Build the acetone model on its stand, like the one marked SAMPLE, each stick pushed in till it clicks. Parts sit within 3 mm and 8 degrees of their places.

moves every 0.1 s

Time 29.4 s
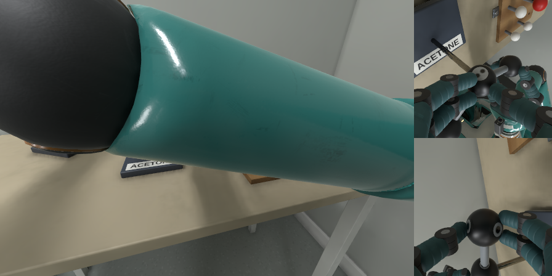C525 R488526326505531595495595469031t500476645i512524646m488524646e558523276 L463521336570558457567426508013t500515645i512486647m488486647e405489289 E502524

L501501500
R500500500
hold
Rt500524490i500480493m500482494
R497500501t500534483i500472489m500474490 L504500499
R494500502t500535482i500471488m500473490 L506500499m500499500
R491500502i500470488 L508500498
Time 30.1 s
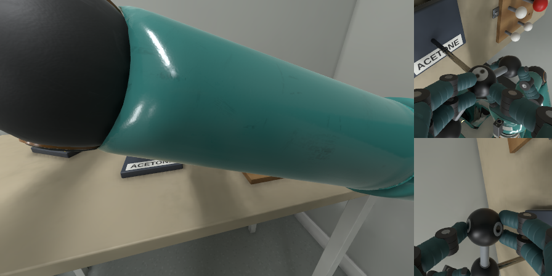C525 R487526326506531595495595469030t500477645i512524646m488523646e557523276 L464521336569558458567426508014t500515645i512485647m488485646e405489289 E502524

R489500502 L510501497
R487499502 L512502497
R486499502 L513502496i500504500m500503501
R487499501 Lm500504501
Li500507499m500506501
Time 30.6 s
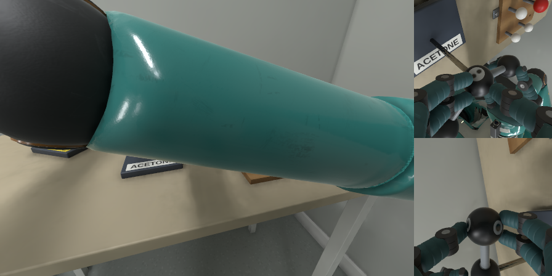C525 R487526327508531595495595469029t500477644i512524646m488523646e555523276 L464520336569560458568427508017t500515645i512481647m488482646e405488289 E502524

Li500508499
Li500509498m500508500
Li500510498m500508500
Lt500504500i500506498m500504500
R492499499 L510503498
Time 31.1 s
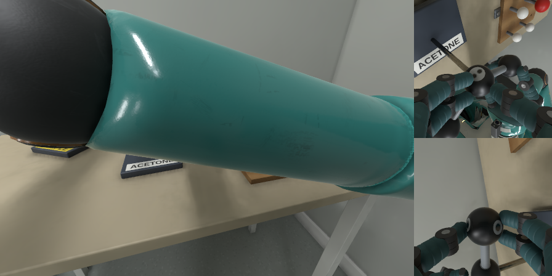C525 R486526327507531595495595469029t500477645i512524646m488523646e555522276 L464520336568560458569428508018t500517645i512482647m488482647e405488289 E502524

R496499497 L506503499
R500500497 L502502500
R503500497 L499501501i500505498
R505500498t500535481i500471488m500473489 L498499501
R506500498 L497498502i500500499m500501500
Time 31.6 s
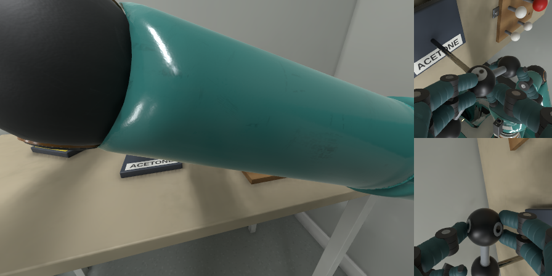C525 R487525326504531595495595469029t500477644i512524646m488523646e558523276 L463520337569558457567426508016t500519645i512487645m488485647e405488289 E502524

Li500496501m500498500
L500499500m500497500
Li500496501m500497500
hold
Rt500527488i500478492m500479492
Rt500510497i500492498m500492498 Lm500499500
Rt500499500i500501500m500501500
Rt500498500i500502500m500502500
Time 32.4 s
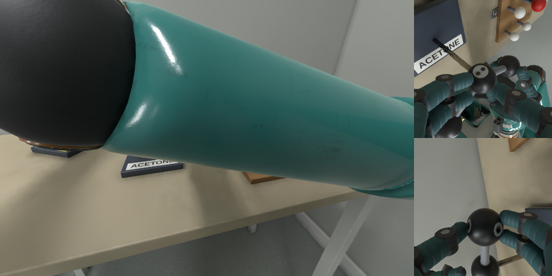C525 R487525326504531595495595469031t500477645i512525646m488524646e558523276 L463520337570558457567426508020t500519645i512482646m488482647e405488289 E502524

Rt500498500i500502500m500502500
hold
Rt500496500i500504500m500503500
R500500499t500490500i500507500m500508500 L499499501
R500499497 L497498502
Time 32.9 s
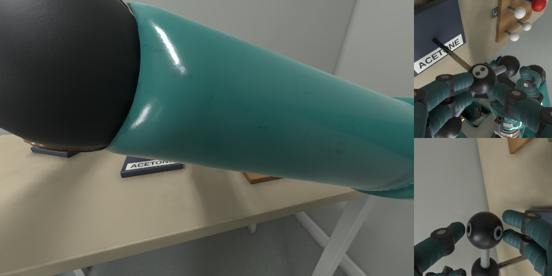C525 R488525326505531595495595469042t500471645i512529647m488529647e558523276 L462520337570558457567426508021t500519645i512482646m488482647e405488289 E502524

R500498491t500494501m500505500 L494495503
R500496487 L490492505t500496500i500503500m500504500
R501496485501498498500i500501500 L488490507502501500500t500495499m500504499
R504497487502496495500t500504500i500496500m500496500 L488490506505504500500t500484493i500512496m500513495
R514500495504492489500t500505500i500495500m500495500 L491492503512511500500t500496499i500502499m500504499
